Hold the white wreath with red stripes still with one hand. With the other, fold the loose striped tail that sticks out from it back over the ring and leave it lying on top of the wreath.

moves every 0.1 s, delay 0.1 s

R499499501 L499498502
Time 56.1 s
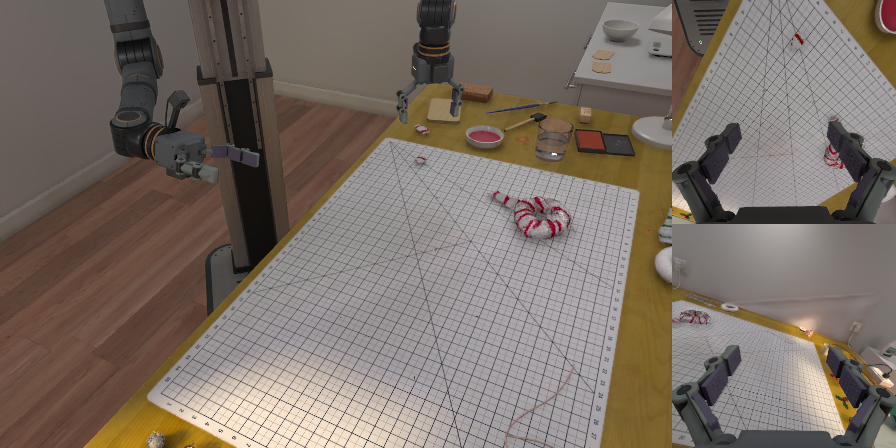C537 R456613442589507456459471413106e387603547 L547636525500600500598500522106e559544598

R499501501 L499501502e500503500
R499507501e500508499 L499506502e500510501
R499515501e500516499 L499515501e499519501
R499524501e500523499 L499524501e497534504
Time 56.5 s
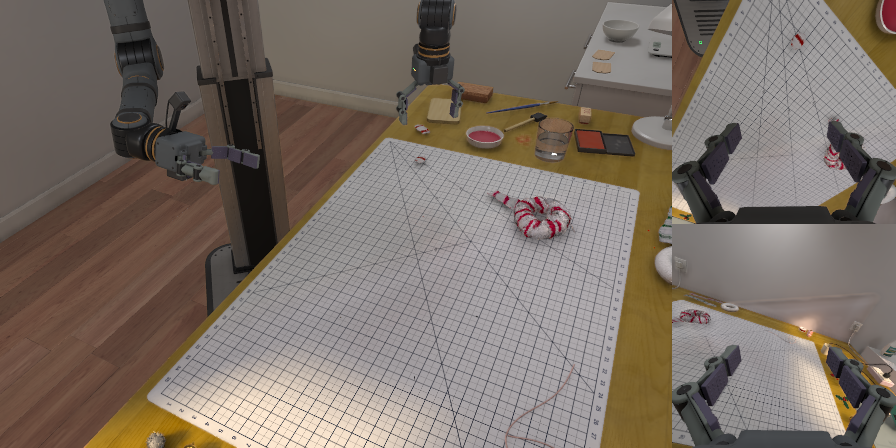C537 R456614442589507456459471413106e387604547 L547637525500600500598500521106e559545598

R499532500e500528498 L499532501e492552509
R499534500e500529498 L499533501e492553508
R499533501e500529498 L499532501e493549507
R498529501e500528499 L499529501e497538503
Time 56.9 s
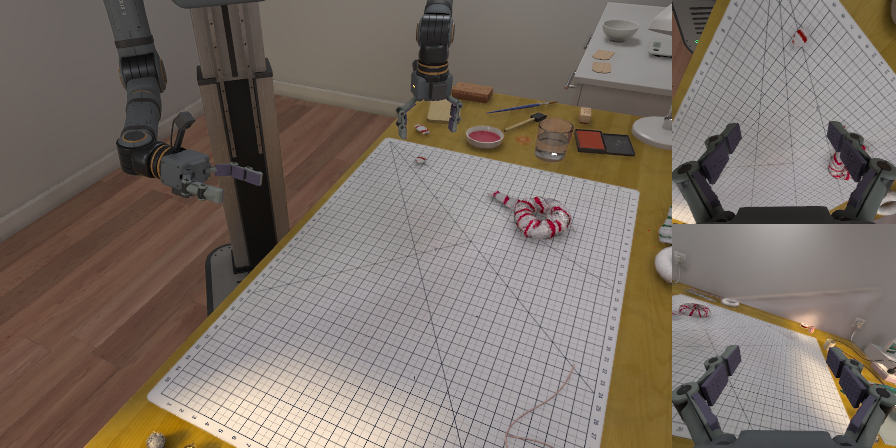C537 R456624442589507456459471413106e387612547 L547647525500600500598500521106e557557600

R498527501e500529499 L499527501e499530500
R498527501e500529499 L499527501e500529500
R499527501e500529499 L499527501e501528499
R499527501e501529499 L499526501e502525498
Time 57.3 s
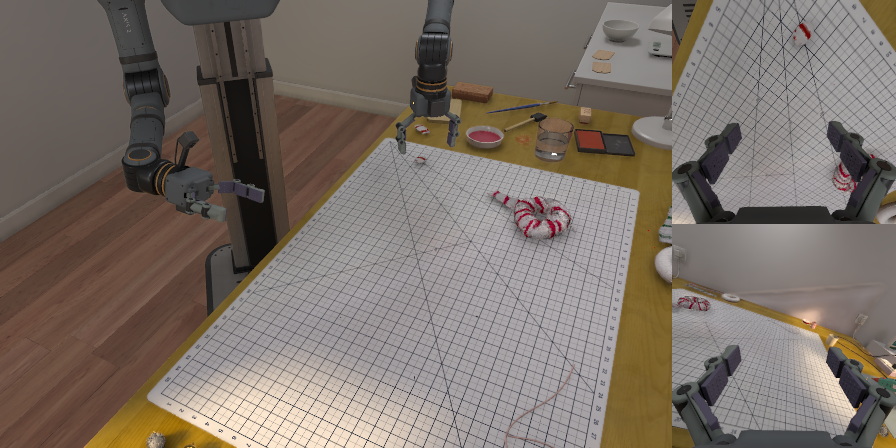C537 R456633442589507456459471413106e387621547 L547656525500600500598500521106e557568601

R499523501e501529499 L499522501e507509492
R499515501e501522499 L499515501e507500492
L499507501
hold
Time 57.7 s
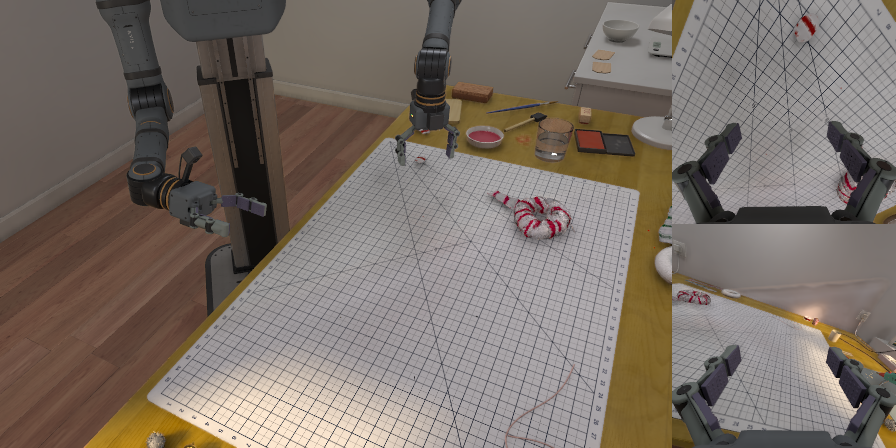C537 R456640442589507456459471413106e387631547 L547663525500600500598500522106e559572598

R499500501
hold
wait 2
R500492500501498500500 L507496496499495499500
R501482499502495501500 L517492490498489498500
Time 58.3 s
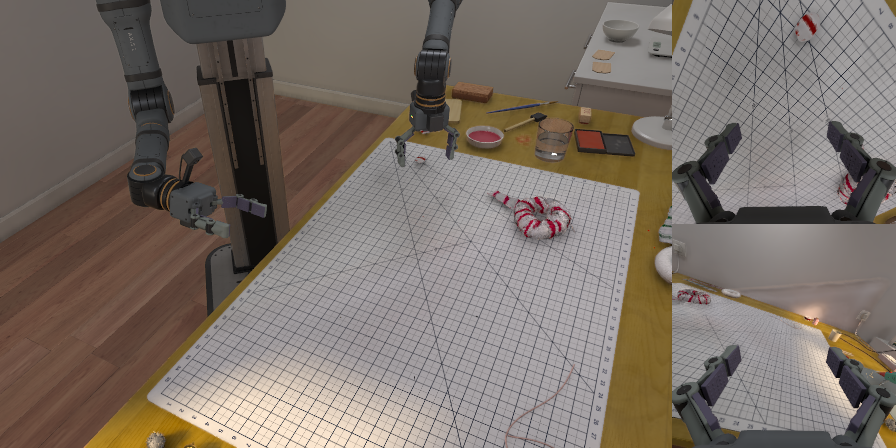C537 R456641442589507456459471413106e387631547 L547663525500600500598500521106e559572598

R501469498505492502500 L530486482496481498500
R500459497507490504460 L541481476494474498460
R498452497510490507460 L549475471492467498460
R494449496513492510460 L555471469491462499460
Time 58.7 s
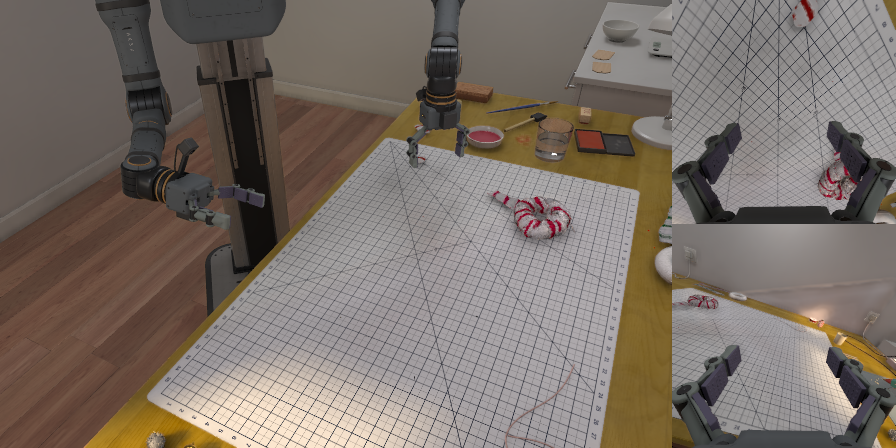C537 R457631442592511464467474409103e386630540 L557659520502600496591500541103e559571597

R488448496515495512460 L557467469491459501462
R483449496516499514460 L558464471490457503500
R477451495517504516470 L557462473489456504500
R473453494517508516500 L555460476488456506500
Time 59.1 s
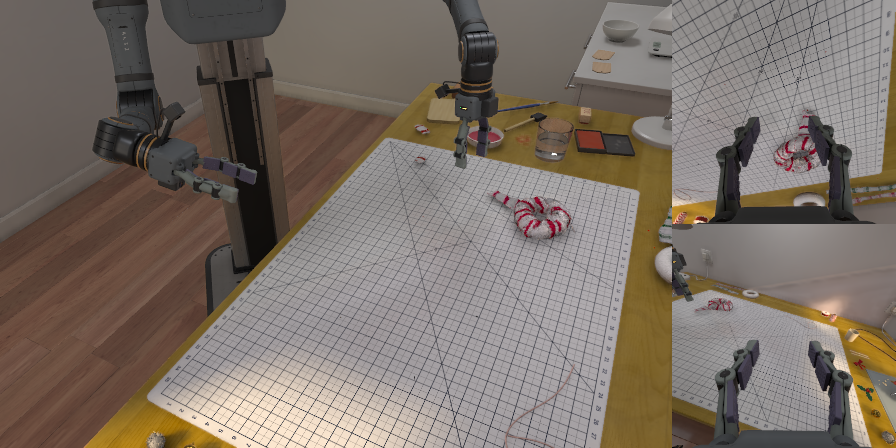C537 R454618440592526471475483405059e385627532 L573651511504599489570505572061e559573595

R471457494516512515500 L552459479488456508500
R471462494515514513500 L549459481488456511500
R474469496512513510500 L545459484488456513500
R479476497508511507500 L542460485487457515500
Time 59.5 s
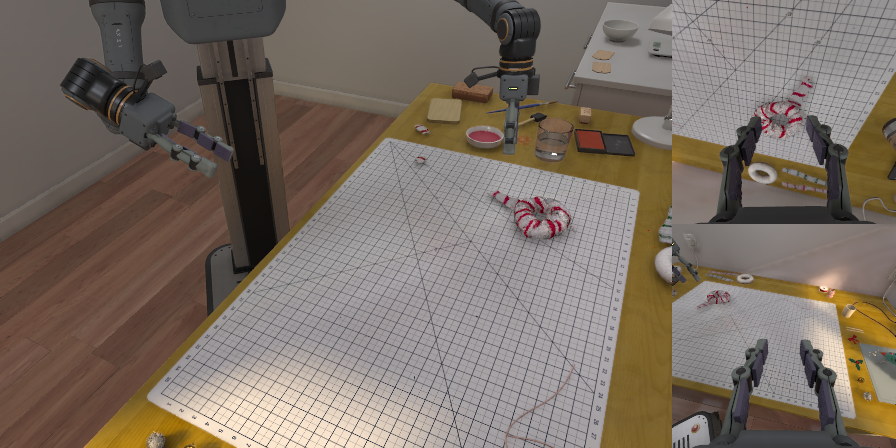C537 R446604438583546469467495406044e383622522 L590639504503598479529519594060e559576592

R487485498505507504500 L538460487487458517500
L534461489487459519500
L530461490487461521500
R498499501 L527462490487462523500
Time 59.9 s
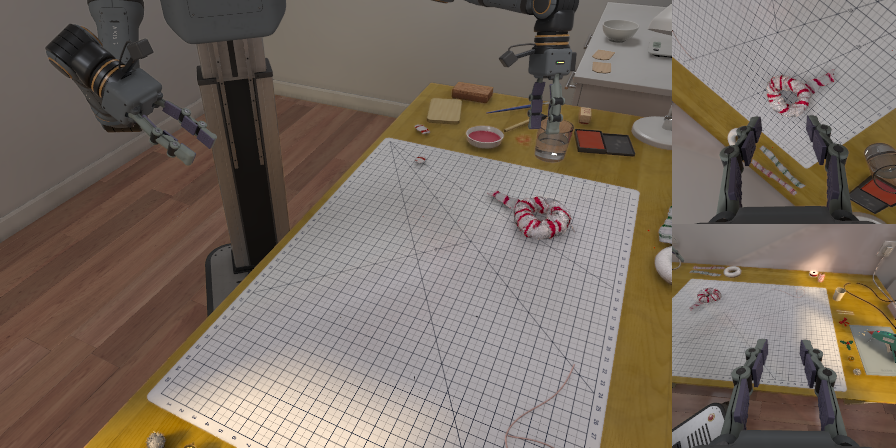C537 R442598437576554465458500409044e382619517 L604625499497593465474534591060e559578586

L524463490487464526500
L520464491487465528500
L516464491487467530500
L513465491488468531500
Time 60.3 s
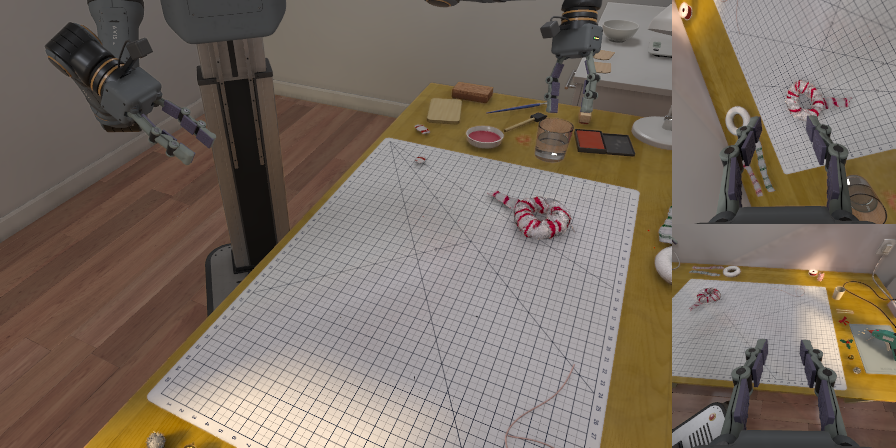C537 R441598437576554465458500409044e382619517 L611615496490587451437533571060e559578581

L509466490488472531500
L506469491489476530500
L503474492491481525500
L501480494494486519500
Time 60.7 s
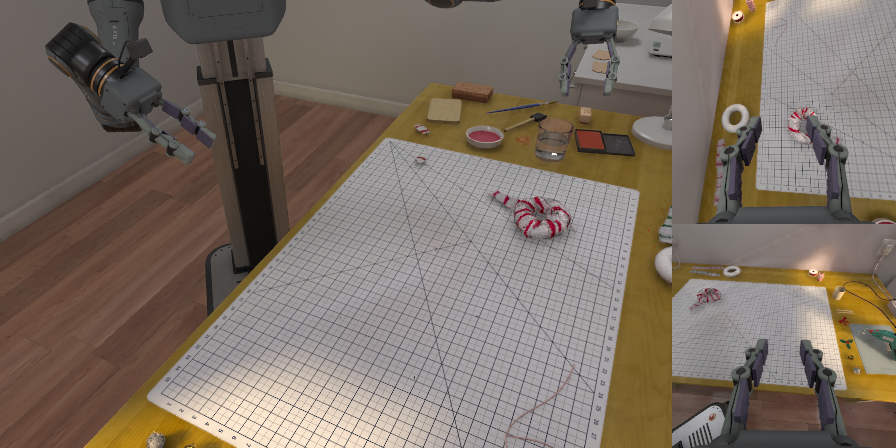C537 R441598437576554465458500409044e382620518 L615604493480573434409511540060e559576574

L499487497496492512500
L498493499
hold
hold
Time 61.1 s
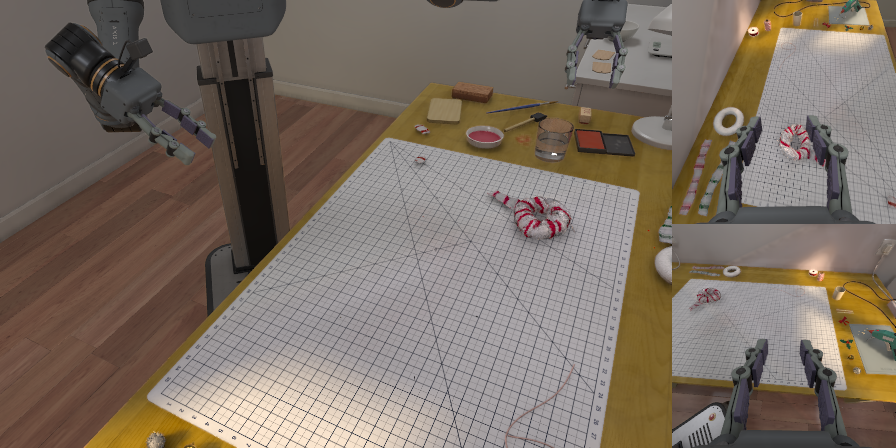C537 R441598437576554465458500409044e382620518 L616600491477567429405500531060e559575572

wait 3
R498498501 L497498502
L496497503
R497498502
hold
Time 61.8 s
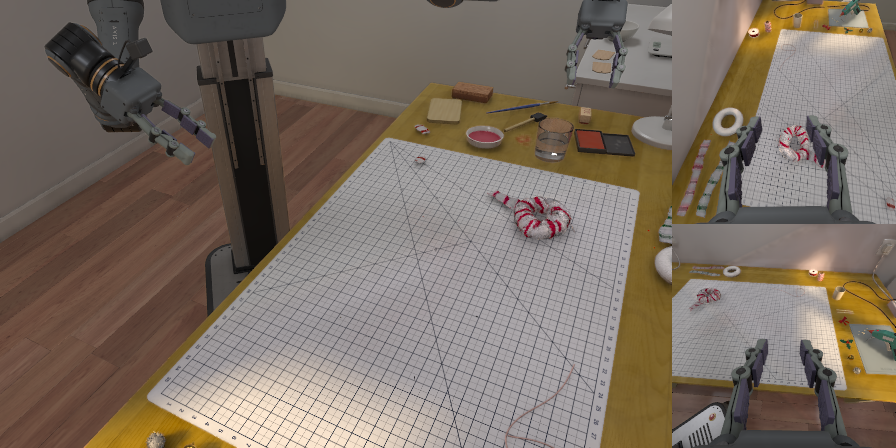C537 R441598437576554465458500409044e382619517 L616600491477567429405500531060e559575572

hold
R499499501
hold
hold
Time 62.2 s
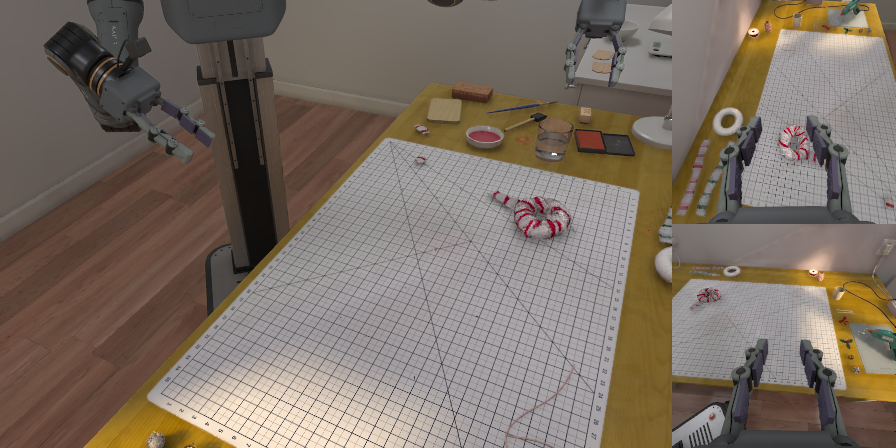C537 R441598437576554465458500409044e381619518 L615600491477567429405500531060e559575573

R499500501 L497500501
R498503501e502504500 L497503501e500505499
R498509501e502509500 L497508502e500510499
R498515501e502516499 L498514502e500517498
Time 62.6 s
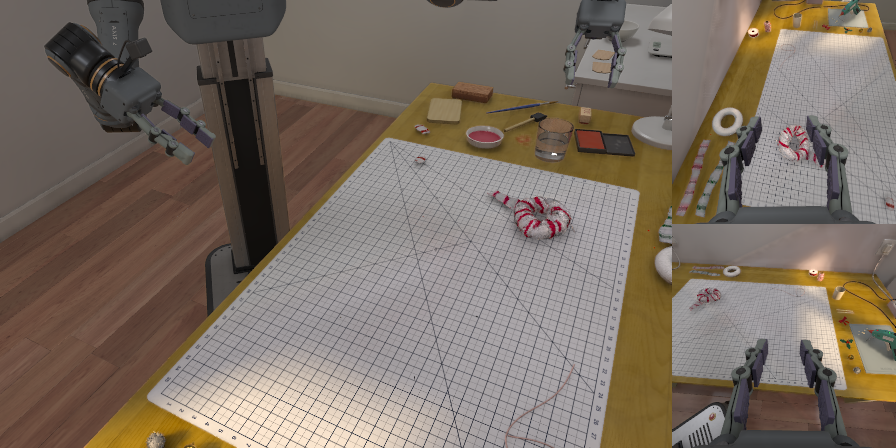C537 R441599437576554465458500409044e381620518 L615601491477567429405500531060e559575573

R499521501e502522499 L498520501e500523498
R499527501e502527500 L498526501e499527498
R499532501e502530502 L498532501e499530498
R499533501e501530502 L498533501e499531498
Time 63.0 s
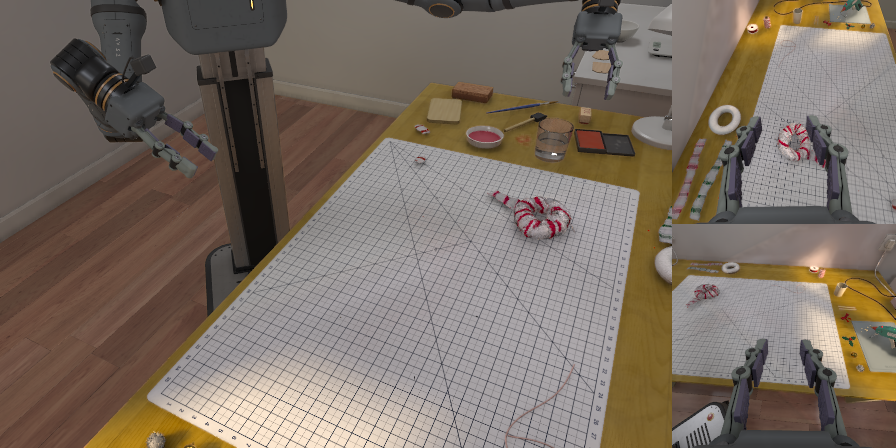C537 R441606437576554465458500409044e381626518 L615608491477567429405500531060e559581573

R499531501e501530501 L498531502e499530498
R499530501e501529501 L498530501e499530498
R498528501e502528500 L498527502e500529498
R498528501e501528500 L498527501e500529498
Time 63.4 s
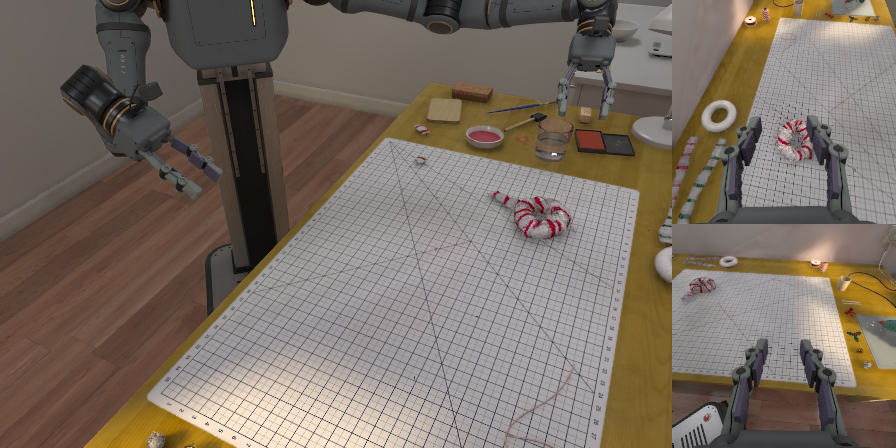C537 R441616437576554465458500409044e381635518 L615618491477566429405500531060e559590574

R498527501e502528499 L498526501e500529498
R499528501e502529499 L498527501e500529498
R499527500e502529499 L498527501e500529498
R499528500e502529499 L498528501e500530498
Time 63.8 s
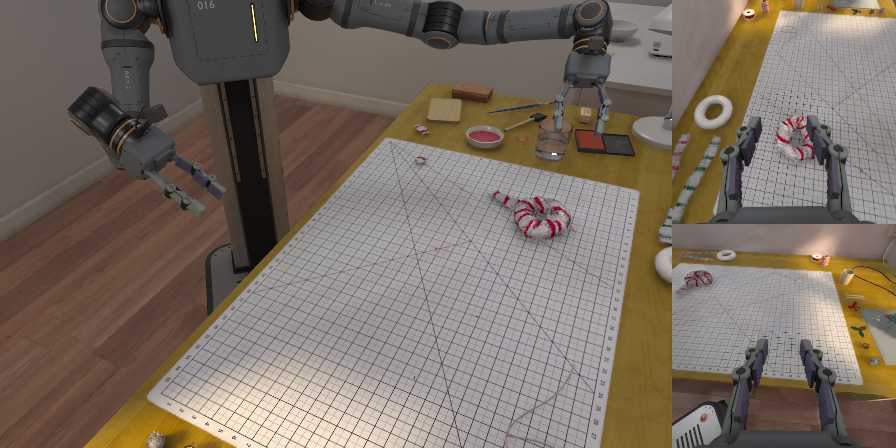C537 R441625437576554465458500409044e381644519 L615627491477566429405500531060e559599574

R499527500e502529499 L498527502e500530498
R499528501e502529499 L498527502e500530498
R499529501e502529500 L498528502e500530498
R499529501e501529500 L498528501e500530498
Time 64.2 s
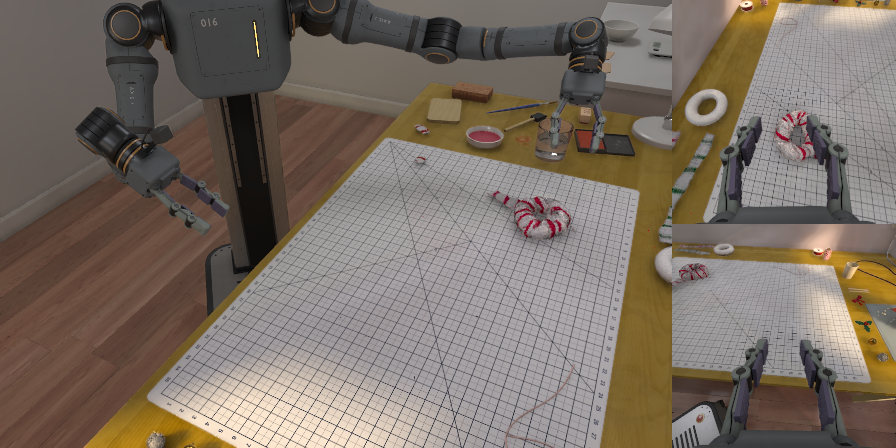C537 R441634437576554465458500409044e381653518 L615636491477567429405500531060e559608574

R498529501e501529500 L498528501e500530498
R498528501e501529500 L498528501e500530498
R498527501e501529499 L498527501e500529498
R499527501e502529499 L498527501e500529498
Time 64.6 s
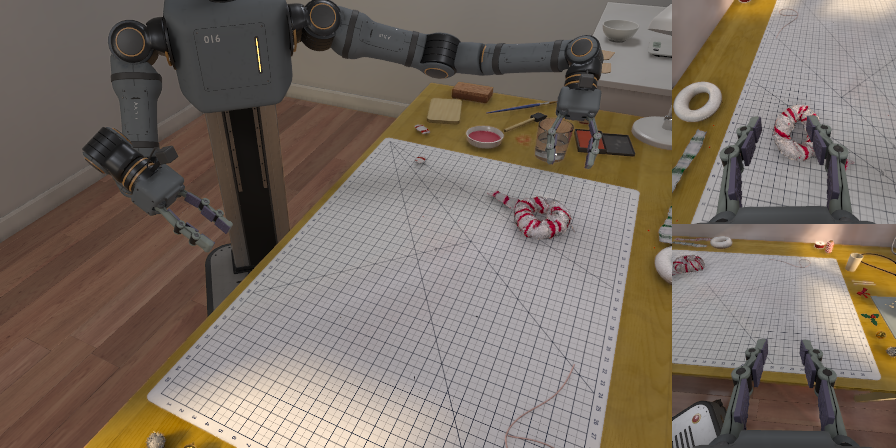C537 R441643437576554465458500409044e381662518 L615645491477566429405500531060e559618574

R499528501e502529499 L498527501e500529498
R499528501e502529499 L498527501e500529498
R499528501e502529500 L498527501e500529498
R499526501e502528499 L498525501e500529498
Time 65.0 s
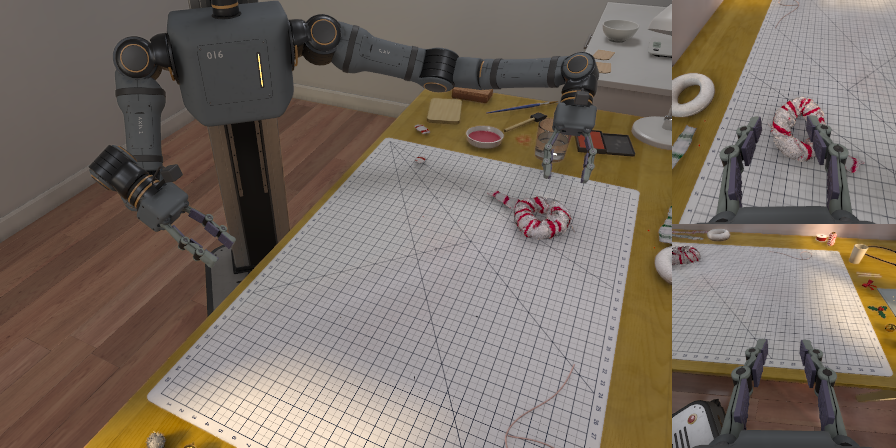C537 R441652437576554465458500409044e381671518 L615654491477567429405500531060e559627573

R499522501e502527497 L498522501e500528498
R499516500e502521496 L498516501e500522498
R499510500e502514497 L499510502e500515498
hold
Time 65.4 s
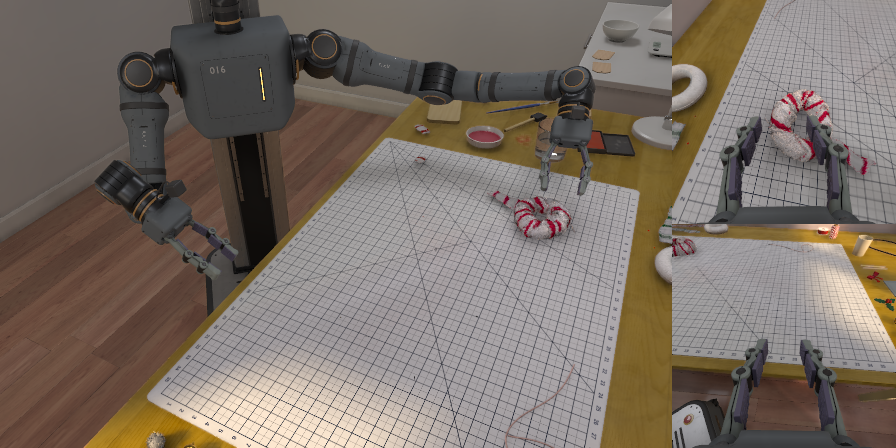C537 R441659437576554465458500409044e381680518 L615661491477567429405500531060e559635573

L498501502
L498499501
hold
hold
hold
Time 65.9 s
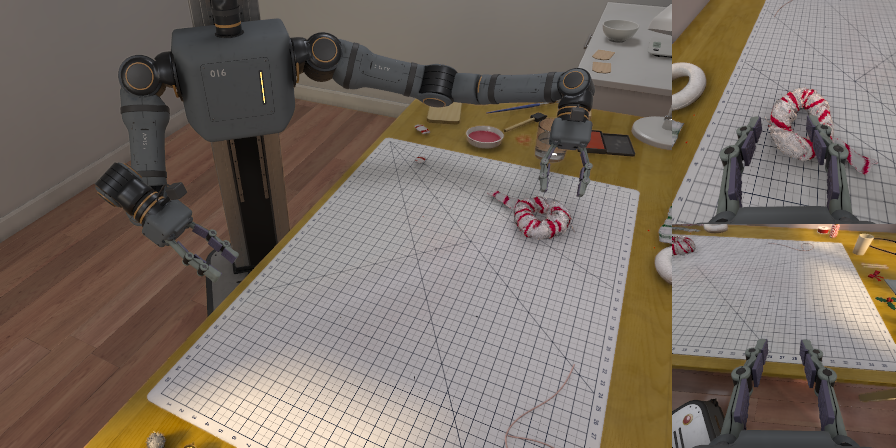C537 R441660437576554465458500409044e382681517 L615662491477567429405500531060e559637573

L498506497500500500496
L498512493
L497522487
L496527484
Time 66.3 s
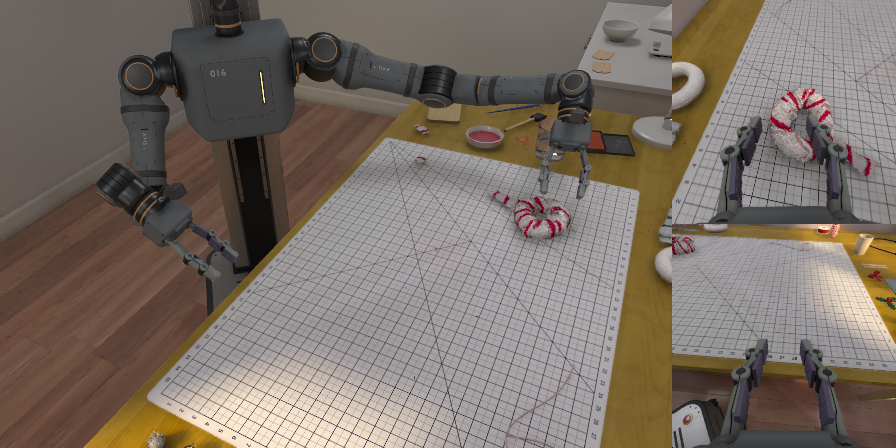C537 R441660437576554465458500409044e382681517 L615663491477566429405500531057e559637572

L495527484
L495522487
L496515492
L497508496500499499486
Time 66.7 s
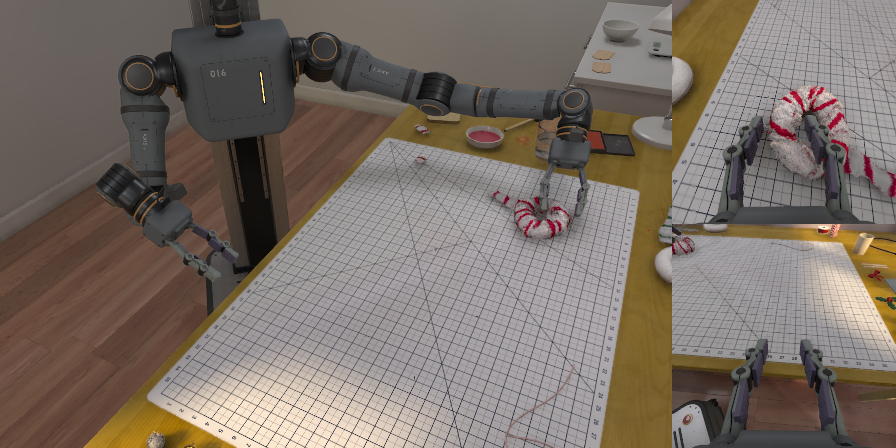C537 R441660437576554465458500409044e382681517 L614671486476566429405500531056e557640567

hold
L498501501500500500473
L498501502500500500500
L498502501
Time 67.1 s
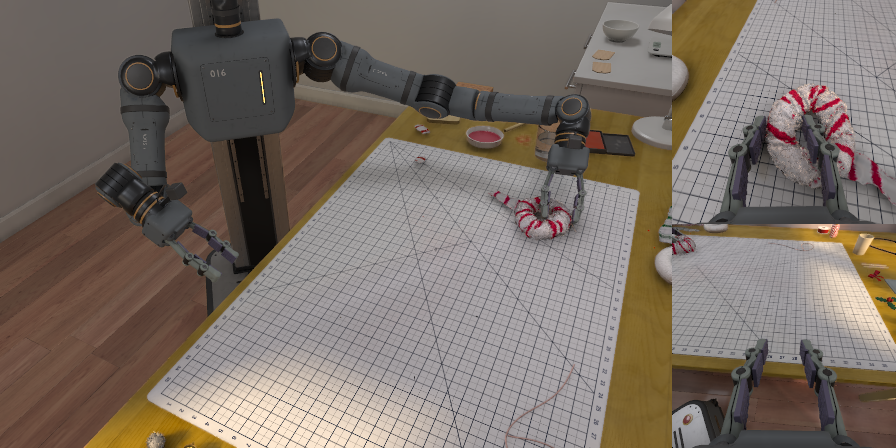C537 R441660437576554465458500409044e382681517 L614673484477567429405500531047e557641566

hold
hold
hold
hold
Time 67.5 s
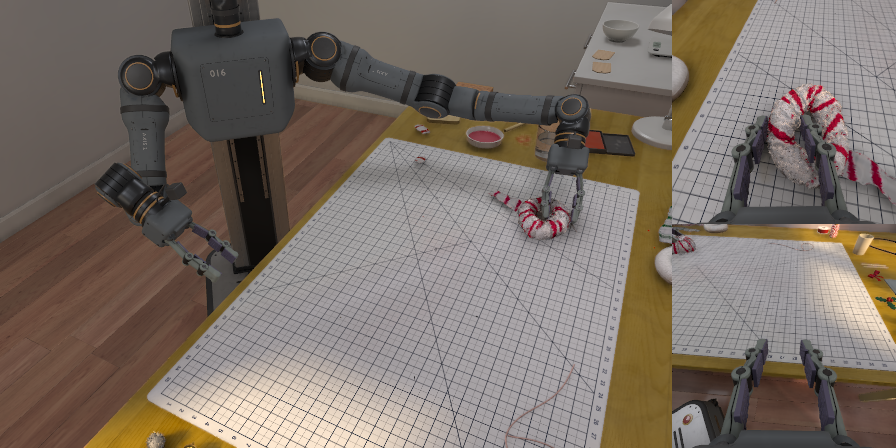C537 R441660437576554465458500409044e382681517 L614674484477566429405500531043e557641566

hold
hold
L496494499
L493484496
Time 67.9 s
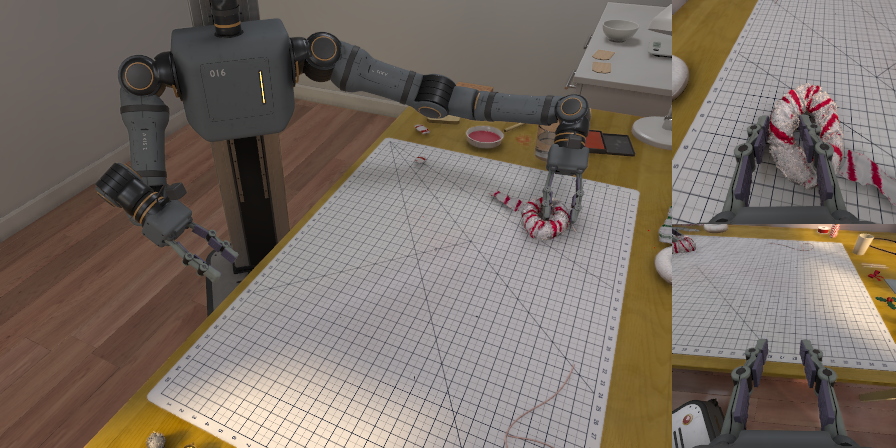C537 R441660437576554465458500409044e382681517 L614674484477566429405500530039e557641567

L487472490
L480461484
L470457475
L461457467
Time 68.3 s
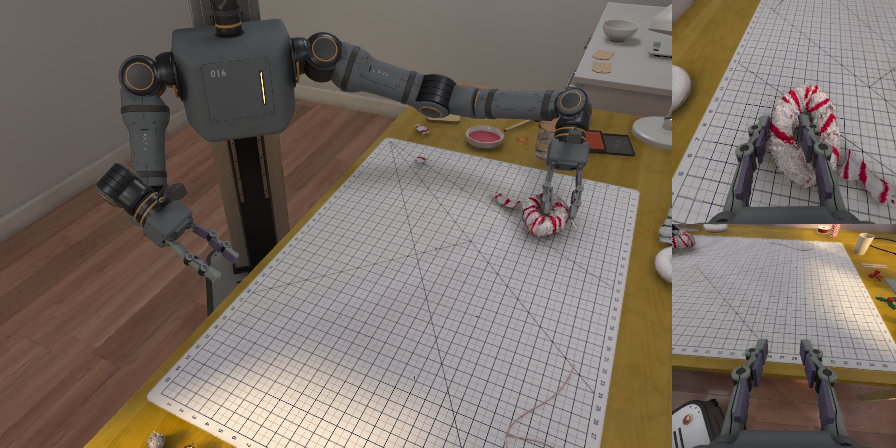C537 R441660437576554465458500409044e382681517 L611668482477567429405500531037e557640567

L454461461499500500490
L450464458
L446469458
L443474458
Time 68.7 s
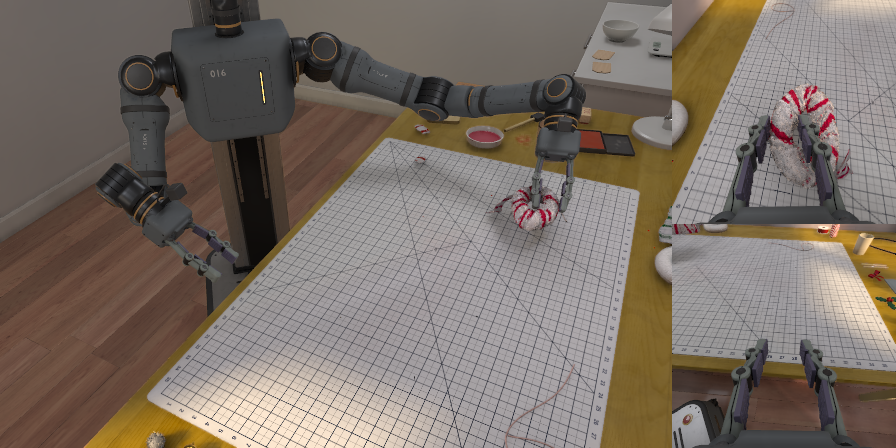C537 R441660437576554465458500409044e382681517 L599656470478567429405500530037e556642565

L440480458
L438485459500501501500
L437489460
L437492461
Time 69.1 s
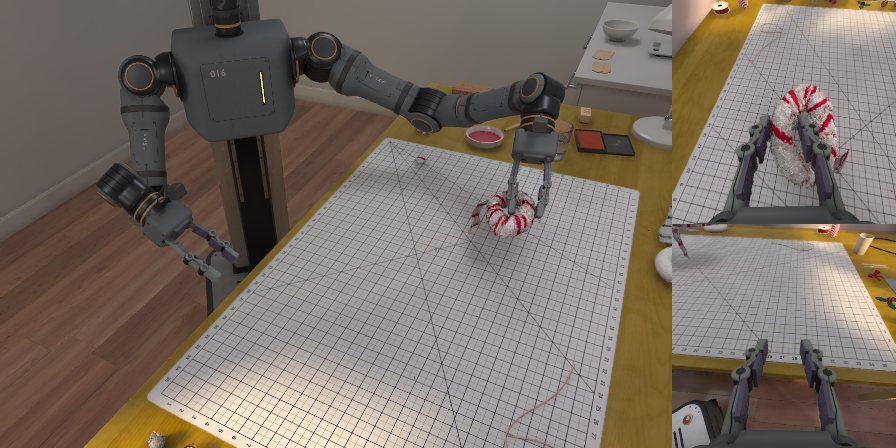C537 R441660437576554465458500409044e382681517 L579649455477567429405500531036e550647554

L435494462
L434495464
L433495466
L432496469
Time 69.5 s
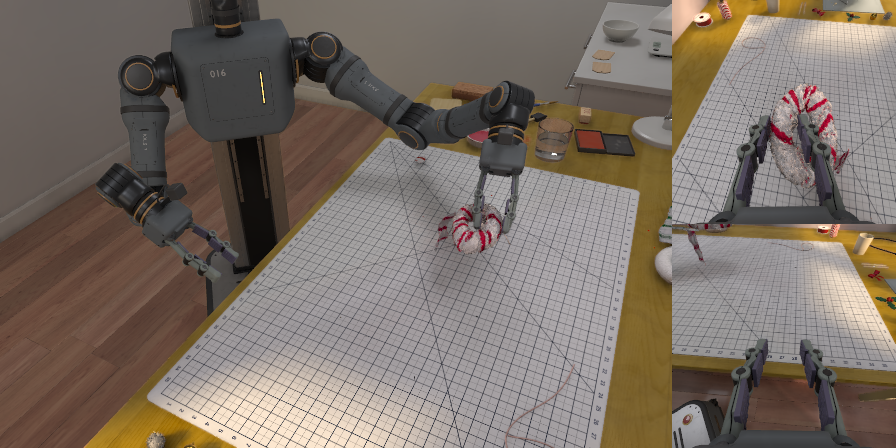C537 R441660437576554465458500409044e382681517 L562647444477567430405500531035e544651546

L431497471
L429497474
L428497477
L427497479
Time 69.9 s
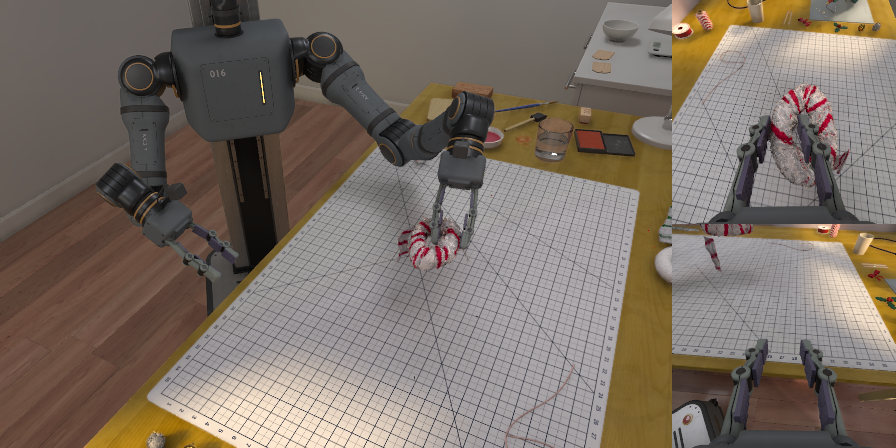C537 R441660437576554465458500409044e382681517 L539647433477567430405500531035e528658533

L427498482
L426498484
L426499485
L427499485
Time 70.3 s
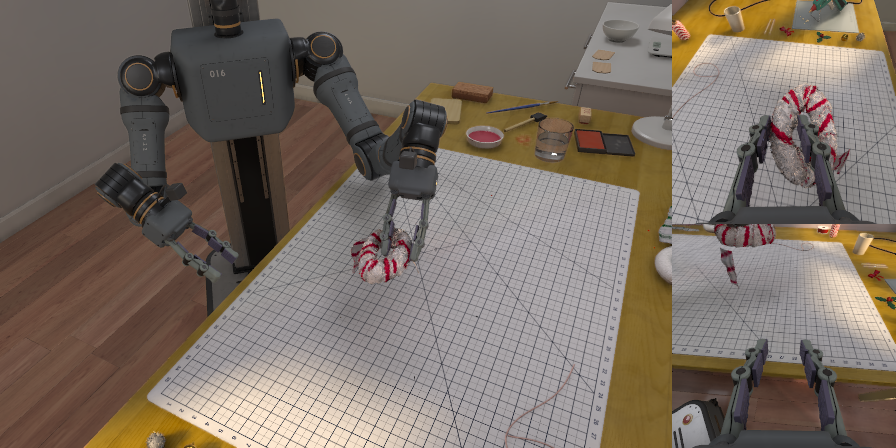C537 R441660437576554465458500409044e382681517 L516646426477567429405500531035e512661526

L427501486
L429502486
L435503488
L443503489
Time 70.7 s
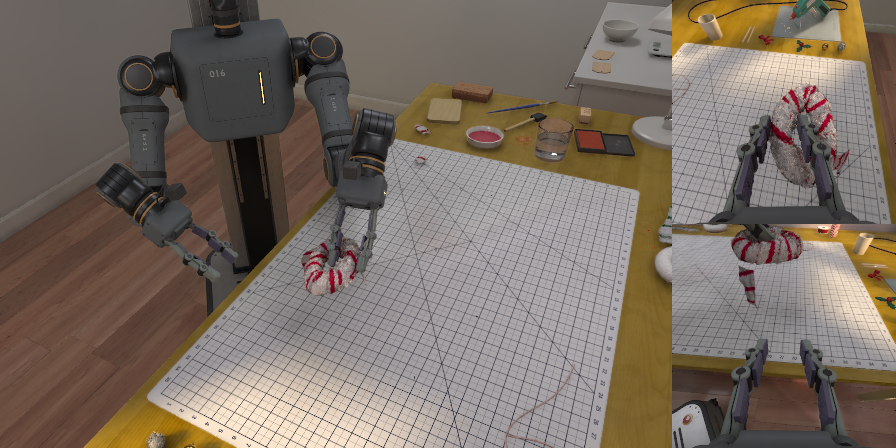C537 R441660437576554465458500409044e382681517 L497647422477567429405500531035e497662522

L455502492
L467502494
L480501497
hold
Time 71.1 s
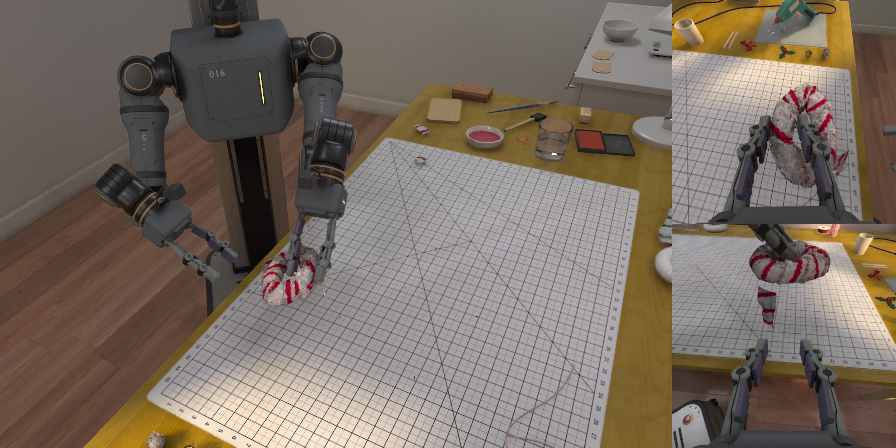C537 R441660437576554465458500409044e382681517 L480648418477567430405500531035e483661521

hold
hold
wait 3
R501499501 L502499501
hold
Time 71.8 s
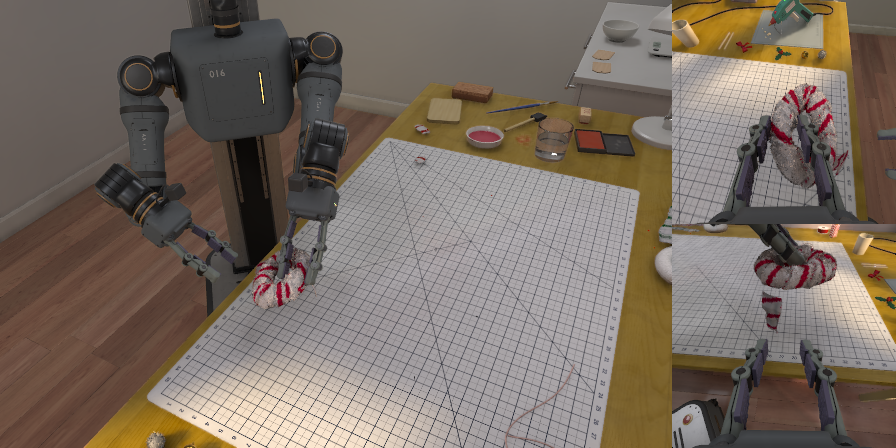C537 R441660437576554465458500409044e382681517 L478648417477567429405500531035e482661521

hold
hold
hold
R508500499 L504507496
R516502495500501500500 L508515490
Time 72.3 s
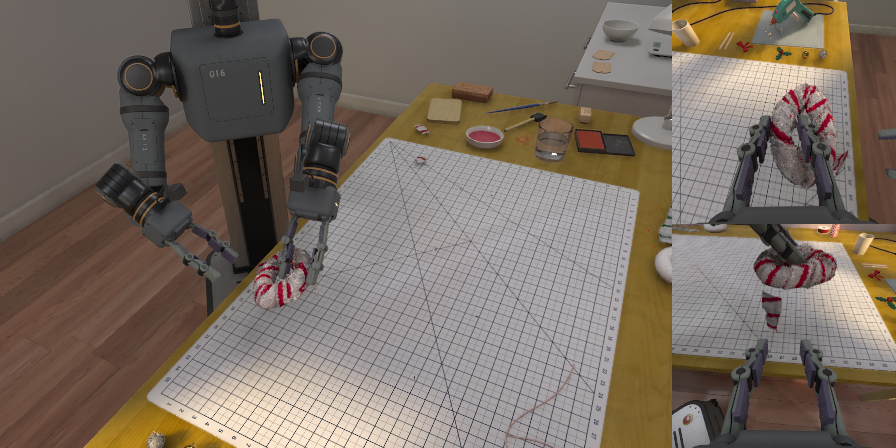C537 R441660437576554465458500409044e382681517 L479648417477567429405500531035e482661521

R529505490 L514528481
R538508486500502500500 L520536474
R543509484 L523541468
R543509484 L525540465499500500500
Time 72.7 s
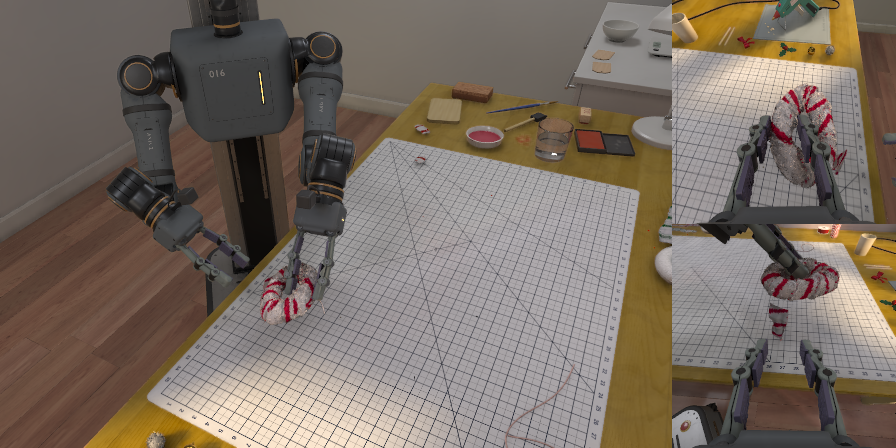C537 R448661434576554464458500409044e391680517 L482655412477567430405500531035e486661520

R537507487500501501500 L526536464
R528505490 L525531466499500500509
R517503494 L520527474
L513523484
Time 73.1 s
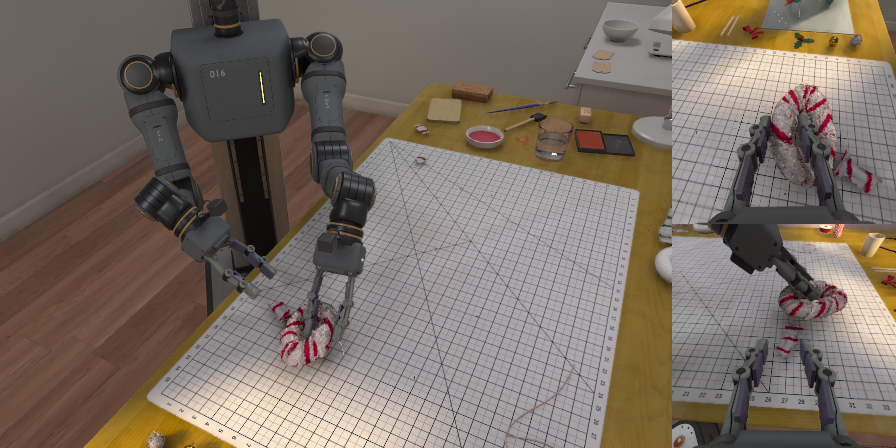C537 R460664430575555464457500410044e402677517 L490668401476567430405500532035e492656518

L507516493
hold
L500502500499500500506
hold
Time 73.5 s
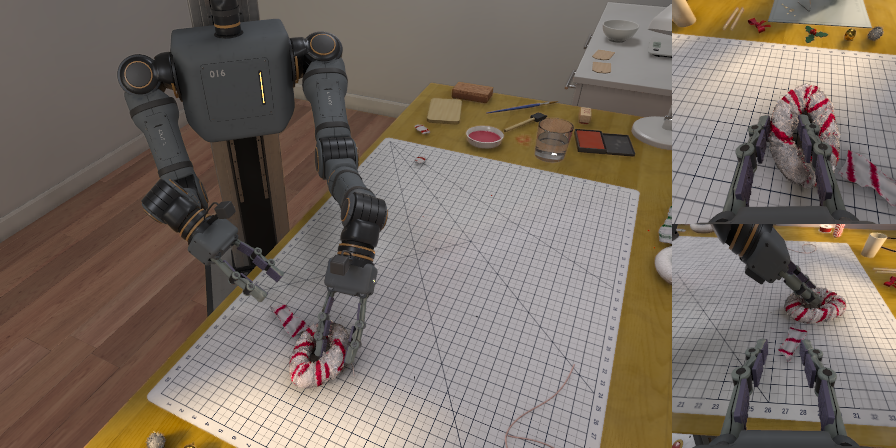C537 R462665429575555463456500410044e404677517 L493673397476566429405500532037e495653516

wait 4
L500502501
hold
hold
R500500500
hold
hold
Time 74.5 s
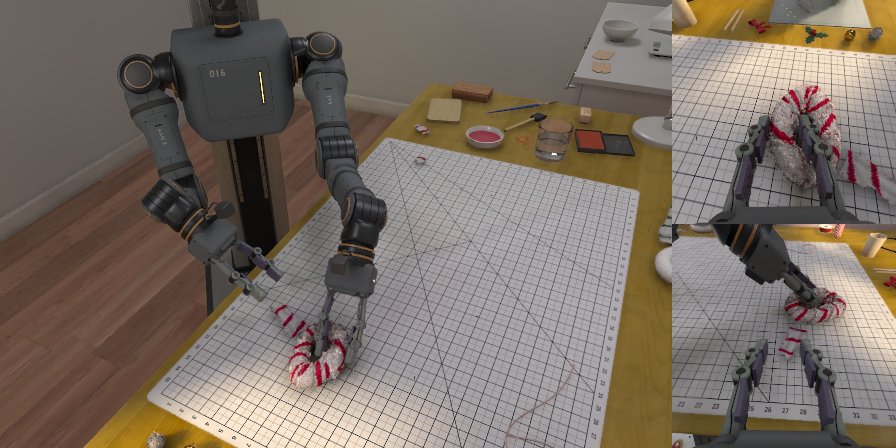C537 R462665429575555463456500410044e404677517 L493673397476566429405500532038e495653516

hold
R503505497500499500492
R506511494500498500500
R510520491500496500500
R511526491500496500500
